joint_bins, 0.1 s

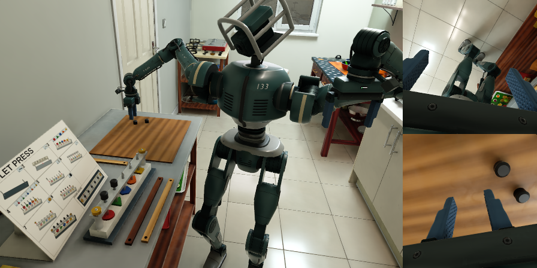R joints 65 137 -106 93 -69 57 20, -5 -669 87, 1 0 -100, -96 -29 -1, 40. L joints 157 66 -120 104 -57 115 -111, 336 351 424, 0 0 -100, 50 -86 0, 110. Torso joints 393. Base. Camera 1129 290 740, -80 -38 -47, -44 90 3

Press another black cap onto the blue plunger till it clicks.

134 127 121 114 132 130 115 93 128 128 128 128 128 128 128 255 128 128 128 128
